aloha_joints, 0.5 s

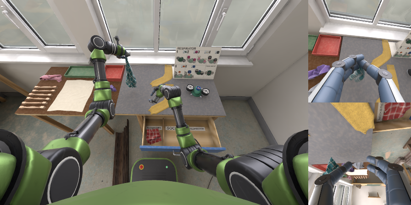R joints -17 9 109 10 -64 -147, 576 19 932, 10 56 -82, -99 8 -7, 34, tips 0 -26 145, 12 25 147, -12 25 147. L joints 8 44 82 52 -91 81, 809 206 1120, 66 -12 -74, -8 -99 9, 0, tips 0 3 144, 12 2 146, -12 -3 147. Torso joints 609. Base. Head 0 57. Camera 105 1 1601, 54 0 -84, 0 -100 0
[0.138, 0.774, 1.429, 0.902, -1.586, 1.421, 0.00, 0.000, 0.003, 0.144, 0.012, 0.002, 0.146, -0.012, -0.003, 0.147, -0.290, 0.157, 1.895, 0.181, -1.117, -2.563, 0.27, 0.000, -0.026, 0.145, 0.012, 0.025, 0.147, -0.012, 0.025, 0.147, 0.609, 0.000, 0.000, 0.000, 0.002, 0.999]

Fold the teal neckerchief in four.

[0.138, 0.774, 1.429, 0.902, -1.586, 1.421, 0.00, 0.000, -0.020, 0.130, 0.012, 0.020, 0.135, -0.012, 0.020, 0.134, -0.290, 0.157, 1.896, 0.181, -1.117, -2.563, 0.27, 0.000, -0.027, 0.145, 0.012, 0.025, 0.147, -0.012, 0.026, 0.147, 0.609, 0.000, 0.000, 0.000, 0.002, 0.999]
